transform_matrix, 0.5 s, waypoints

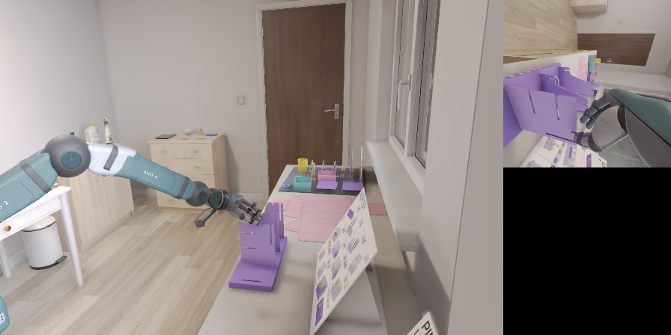R 640 -556 188, 7 -77 -63, 100 3 7, 18, tips 15 30 124, 21 63 125, 4 64 126. Base. Camera -390 -777 669, 94 21 -28, 20 -98 -5
matrix: 0.036 0.997 0.071 0.640 0.637 0.032 -0.770 -0.556 -0.770 0.072 -0.634 0.188; gripper: 0.018; thumb: 0.015 0.030 0.124; index: 0.021 0.063 0.125; middle: 0.004 0.064 0.126
base: 0.000 0.000 0.000

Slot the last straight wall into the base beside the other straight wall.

matrix: 0.043 0.997 0.059 0.631 0.638 0.018 -0.770 -0.562 -0.769 0.071 -0.635 0.208; gripper: 0.019; thumb: 0.016 0.029 0.124; index: 0.022 0.064 0.125
